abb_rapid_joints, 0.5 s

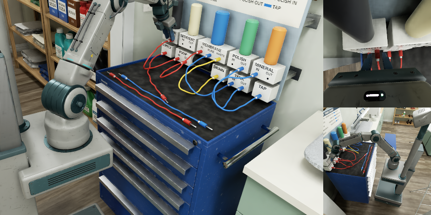R joints -25 35 4 69 -16 48 28, 703 285 141, 49 6 -87, 12 -99 0, 29. Torso joints 508. Base. Camera -207 -839 588, 54 67 -51, 81 -58 8
MoveAbsJ [-24.6,35.4,3.9,69.2,-16.0,48.5,28.2], vmax, fine, tool0;
g_MoveTo 29.1;
Set_torso [507.8];
Set_base [0.0,0.0,0.0];

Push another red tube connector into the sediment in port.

MoveAbsJ [-29.9,26.2,-2.8,80.6,-19.6,49.9,44.5], vmax, fine, tool0;
Set_base [-0.3,0.0,0.0];
